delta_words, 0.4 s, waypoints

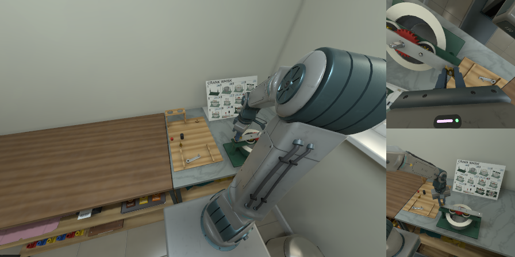R 239 519 443, 0 100 1, -67 1 -75, 17. Base. Head -14 46. Camera 696, 0 72 70, 100 0 0

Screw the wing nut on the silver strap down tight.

R right 0 ccw 1 open 24 B500500500
